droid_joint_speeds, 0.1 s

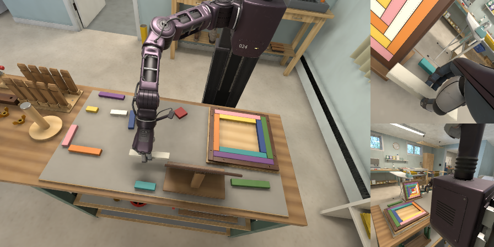R joints 92 47 -116 58 97 -34 11, 648 -349 74, 0 -1 -100, 100 3 0, 19, tips 12 23 104, 20 53 106, 5 54 105, -8 34 48, -18 34 44. Torso joints 648. Base. Camera 922 -235 665, -59 -1 -81, -13 99 9

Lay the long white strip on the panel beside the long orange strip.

[0.16, 0.41, 0.11, 1.00, 0.09, -0.07, -0.66, 0.95, 0.000, 0.000, 0.000, 0.000, 0.000, 0.000, 0.000, 0.000, 0.000, 0.000, 0.000, 0.000, -0.003, 0.010, -0.010, 0.005, 0.000, 0.000, 0.00]
